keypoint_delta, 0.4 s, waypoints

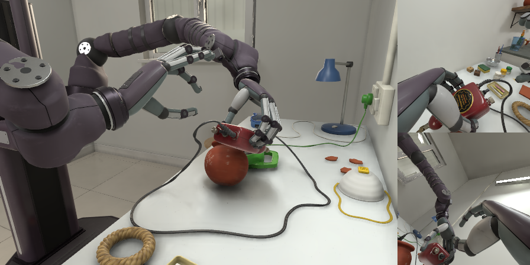R -13 95 494, 77 41 48, 23 -89 40, 58, tips 19 28 140, 21 70 141, 4 131 139, -14 128 132, -32 121 112. L 80 183 549, -43 78 -46, -68 6 73, 69, tips 15 0 140, 21 -85 140, 4 -84 141, -13 -81 136, -28 -81 121. Camera 341, -1 30 95, 100 3 0

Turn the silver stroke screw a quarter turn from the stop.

R498495500497506499503497500t500499500i501500500m500499500r500499500l500499501 L547541478569539520575546573t501473498i500517498m500510498r501504500l500500500
